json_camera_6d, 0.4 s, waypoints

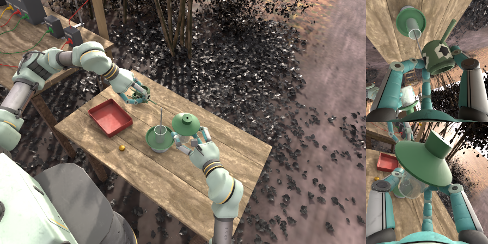R 30 35 721, -35 -62 70, 94 -21 28, 38, tips 0 -62 151, 8 6 142, -7 6 141. L -163 -97 835, 53 47 71, -9 -80 59, 42, tips 0 62 152, 9 -8 141, -10 -8 141. Base. Camera 1661, 11 -60 -79
{"right": {"position": [0.030, 0.035, 0.721], "rotation": [0.032, -0.756, -0.654, 0.937, -0.205, 0.282], "gripper": 0.038, "thumb": [0.000, -0.062, 0.151], "index": [0.008, 0.006, 0.142], "middle": [-0.007, 0.006, 0.141]}, "left": {"position": [-0.163, -0.097, 0.835], "rotation": [-0.846, 0.374, 0.380, -0.089, -0.802, 0.591], "gripper": 0.042, "thumb": [0.000, 0.062, 0.152], "index": [0.009, -0.008, 0.141], "middle": [-0.010, -0.008, 0.141]}, "base": [0.000, 0.000, 0.000]}

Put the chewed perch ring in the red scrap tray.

{"right": {"position": [0.030, 0.035, 0.721], "rotation": [0.033, -0.755, -0.654, 0.937, -0.204, 0.283], "gripper": 0.023, "thumb": [0.000, -0.052, 0.152], "index": [0.005, 0.001, 0.139], "middle": [-0.004, 0.001, 0.138]}, "left": {"position": [-0.278, -0.098, 0.946], "rotation": [-0.837, 0.443, 0.322, -0.201, -0.795, 0.572], "gripper": 0.027, "thumb": [0.000, 0.053, 0.153], "index": [0.005, -0.002, 0.138], "middle": [-0.007, -0.003, 0.138]}, "base": [0.000, 0.000, 0.000]}
